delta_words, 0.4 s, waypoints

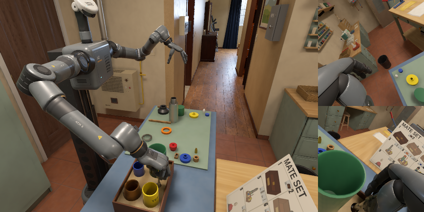R -21 540 471, 0 100 5, 98 0 -19, 9, tips 17 33 123, 24 57 124, 6 59 125, -13 40 59. L 115 286 1219, 0 100 0, -99 0 11, 96, tips 17 13 122, 29 -106 123, 6 -107 125, -18 -107 121. Base. Camera 663, -2 46 89, 100 4 0

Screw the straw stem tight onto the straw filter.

R left 4 near 1 ccw 13 open 9t500495500i501506500m500506500r500500502 L right 0 B500500500
